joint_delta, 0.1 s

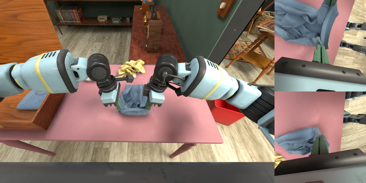R joints 93 27 -73 105 -100 90 -15, 443 -48 99, -10 21 -97, -99 0 10, 3. L joints 107 33 -92 107 90 -77 -18, 443 81 99, -10 -20 -97, -100 2 10, 2. Torso joints 416. Base. Head 0 52. Camera 184 0 536, 62 0 -79, 0 -100 0

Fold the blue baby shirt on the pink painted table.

R511484507445521509462497 L502485510448523486462498 B500500500
